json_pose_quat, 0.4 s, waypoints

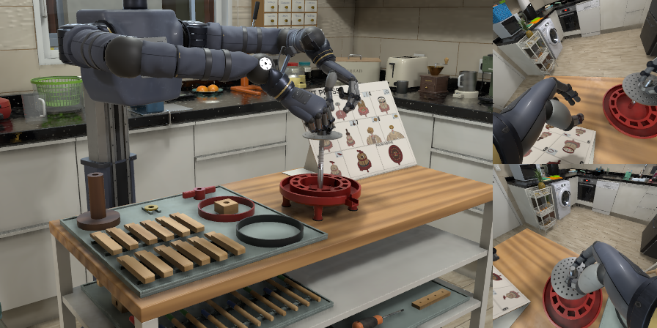R 674 28 210, 3 57 -82, 100 -5 0, 10, tips 15 28 124, 15 62 125, 7 45 63, -10 43 56, -22 42 51. L 628 205 236, 9 -33 -94, -97 -26 0, 25, tips 15 -27 124, 23 -67 126, 6 -67 125, -10 -40 66, -21 -39 59. Base. Camera 1328 -1183 499, -57 78 -27, 81 59 0
{"right": {"position": [0.674, 0.028, 0.210], "rotation": [0.206, -0.691, -0.659, -0.215], "gripper": 0.010, "thumb": [0.015, 0.028, 0.124], "index": [0.015, 0.062, 0.125], "middle": [0.007, 0.045, 0.063], "ring": [-0.010, 0.043, 0.056], "little": [-0.022, 0.042, 0.051]}, "left": {"position": [0.628, 0.205, 0.236], "rotation": [0.106, 0.782, -0.599, 0.136], "gripper": 0.025, "thumb": [0.015, -0.027, 0.124], "index": [0.023, -0.067, 0.126], "middle": [0.006, -0.067, 0.125], "ring": [-0.010, -0.040, 0.066], "little": [-0.021, -0.039, 0.059]}, "base": [0.000, 0.000, 0.000]}

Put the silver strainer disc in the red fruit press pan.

{"right": {"position": [0.674, 0.028, 0.150], "rotation": [0.206, -0.691, -0.659, -0.216], "gripper": 0.000, "thumb": [0.018, 0.043, 0.120], "index": [0.018, 0.048, 0.121], "middle": [0.006, 0.045, 0.063]}, "left": {"position": [0.627, 0.204, 0.237], "rotation": [0.104, 0.781, -0.600, 0.137], "thumb": [0.015, -0.027, 0.125], "ring": [-0.010, -0.041, 0.066]}, "base": [0.001, 0.000, 0.000]}
